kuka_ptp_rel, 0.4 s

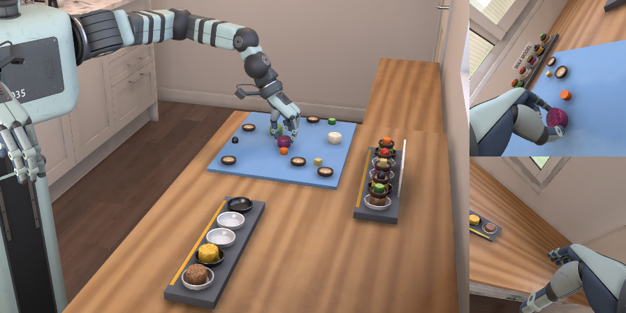R joints 150 43 51 109 64 -9 -28, 511 -234 285, 0 0 -100, 100 0 0, 81, tips 13 -10 103, 18 89 104, 3 90 105, -11 90 102. L joints 113 104 63 100 49 7 -90, 397 539 35, 0 -1 -100, -99 -13 0, 19, tips 13 -17 104, 13 -61 105, 5 -37 60, -8 -34 53. Torso joints 754. Base. Camera 1221 -558 639, -61 66 -43, 74 67 0

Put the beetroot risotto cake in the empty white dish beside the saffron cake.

R: PTP_REL {A1 -0.01, A2 0.04, A3 -0.02, A4 -0.01, A5 -0.02, A6 0.01, A7 -0.05}
L: PTP_REL {A1 1.98, A2 -0.44, A3 5.68, A4 2.32, A5 7.93, A6 0.77, A7 3.09}
L: GRIP(3.4)
L: SET_middle({middle_x 0.0, middle_y -0.1, middle_z -1.1})
L: SET_ring({ring_x 0.0, ring_y -0.5, ring_z -1.2})
